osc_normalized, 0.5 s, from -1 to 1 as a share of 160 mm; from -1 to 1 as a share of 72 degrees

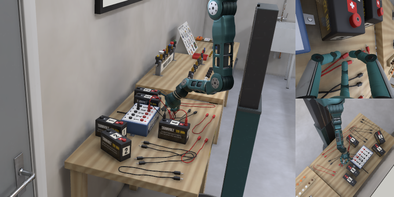R 323 -196 44, 32 -59 -74, -59 -73 33, 26, tips 0 -21 152, 19 11 152, -18 11 152. Base. Camera -55 1632 888, 25 -89 -39, -95 -30 6

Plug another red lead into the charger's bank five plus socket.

[0.038, -0.072, -0.172, 0.000, 0.000, 0.000, 0.64, 0.000, 0.000, 0.000, 0.000, 0.000, 0.000, 0.000, 0.000, 0.000, 0.000, 0.000, 0.000]
